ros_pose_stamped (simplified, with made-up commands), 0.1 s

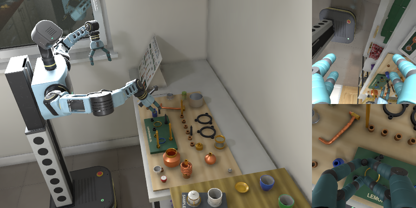R 561 -134 115, 49 14 -86, 27 -96 0, 4, tips 18 -10 129, 19 11 130, -19 5 130, -19 -4 130. L 307 300 258, 5 -34 -94, 99 16 0, 99, tips 19 58 131, 19 -57 131, -19 -57 131, -19 57 131. Base. Camera 329 -1493 1110, 14 81 -57, 97 -22 -8
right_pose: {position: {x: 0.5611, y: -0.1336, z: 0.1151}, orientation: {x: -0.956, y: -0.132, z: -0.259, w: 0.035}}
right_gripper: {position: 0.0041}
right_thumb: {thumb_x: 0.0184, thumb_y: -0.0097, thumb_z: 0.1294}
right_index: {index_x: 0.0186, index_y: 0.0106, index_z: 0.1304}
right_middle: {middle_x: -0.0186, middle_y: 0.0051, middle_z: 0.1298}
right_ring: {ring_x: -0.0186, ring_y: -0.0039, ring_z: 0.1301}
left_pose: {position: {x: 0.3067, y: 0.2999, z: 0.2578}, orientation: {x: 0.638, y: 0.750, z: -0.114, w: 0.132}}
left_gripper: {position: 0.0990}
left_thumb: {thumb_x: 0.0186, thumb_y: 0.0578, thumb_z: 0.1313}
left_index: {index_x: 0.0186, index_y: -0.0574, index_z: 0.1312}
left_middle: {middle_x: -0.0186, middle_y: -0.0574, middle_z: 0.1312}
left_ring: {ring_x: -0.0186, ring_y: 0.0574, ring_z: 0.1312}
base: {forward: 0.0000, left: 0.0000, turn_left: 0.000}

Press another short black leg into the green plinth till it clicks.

right_pose: {position: {x: 0.5221, y: -0.1224, z: 0.0896}, orientation: {x: -0.957, y: -0.133, z: -0.255, w: 0.037}}
right_gripper: {position: 0.0000}
right_thumb: {thumb_x: 0.0184, thumb_y: 0.0179, thumb_z: 0.1118}
right_index: {index_x: 0.0186, index_y: -0.0313, index_z: 0.0954}
right_middle: {middle_x: -0.0186, middle_y: -0.0331, middle_z: 0.0953}
right_ring: {ring_x: -0.0186, ring_y: 0.0351, ring_z: 0.0936}
left_pose: {position: {x: 0.3071, y: 0.2999, z: 0.2577}, orientation: {x: 0.638, y: 0.750, z: -0.114, w: 0.132}}
left_gripper: {position: 0.0992}
left_thumb: {thumb_x: 0.0186, thumb_y: 0.0580, thumb_z: 0.1312}
left_index: {index_x: 0.0186, index_y: -0.0578, index_z: 0.1311}
left_middle: {middle_x: -0.0186, middle_y: -0.0578, middle_z: 0.1311}
left_ring: {ring_x: -0.0186, ring_y: 0.0578, ring_z: 0.1311}
